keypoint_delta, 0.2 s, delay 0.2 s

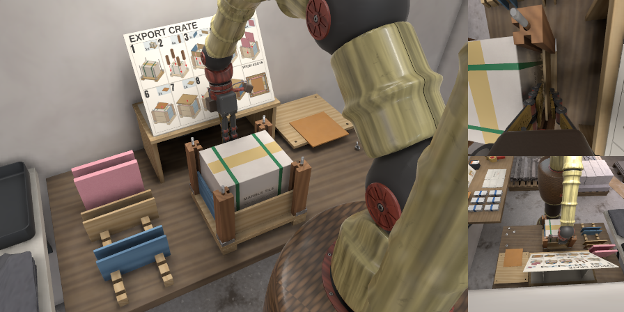R -34 745 879, 8 98 -18, -43 20 88, 13. Base. Camera 917, -2 67 74, 100 3 0

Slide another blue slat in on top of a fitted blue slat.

R481406502499501501499500502 B500500500
